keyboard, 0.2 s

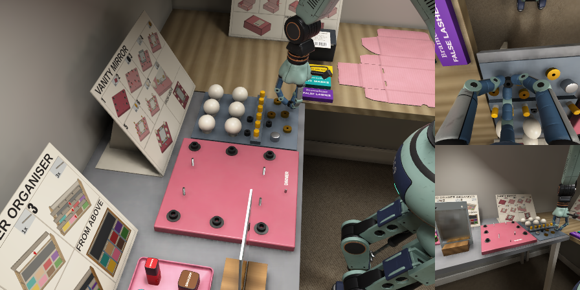R 230 794 1043, 0 100 1, -70 1 -72, 13, tips 0 -13 146, 13 8 147, -12 7 147. Base. Camera 841, 0 68 73, 100 -1 0

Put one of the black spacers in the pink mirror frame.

> a28 r18 s25 x13
